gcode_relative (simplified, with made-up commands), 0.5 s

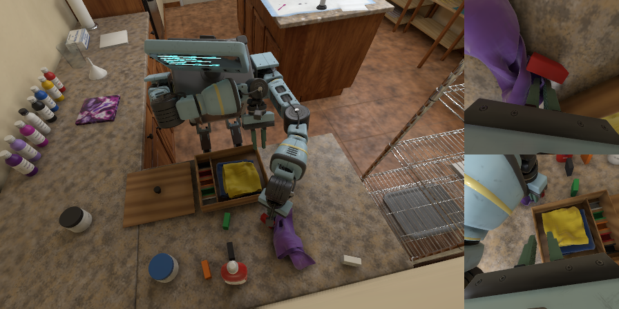R 466 116 1096, 56 -5 -82, -1 -100 5, 22. L 669 121 924, 0 0 -100, -70 -72 0, 9. Base. Camera 949 -45 1763, -57 7 -82, 19 98 -5

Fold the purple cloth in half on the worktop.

T2 G91 G1 X-0.6 Y-0.5 Z0.0 A0.0 B0.0 C0.0 S0.2
